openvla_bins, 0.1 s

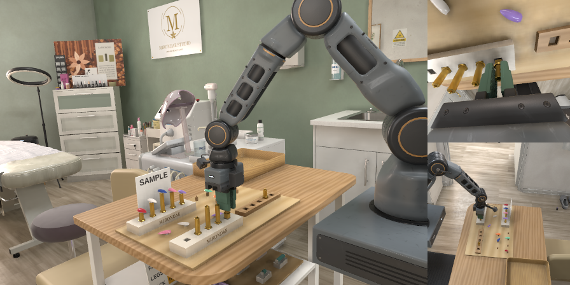R 33 160 847, 7 98 19, 67 -18 72, 10. Base. Camera 391, -5 -98 -19

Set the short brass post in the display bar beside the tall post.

128 130 128 128 128 128 0 128 128 128
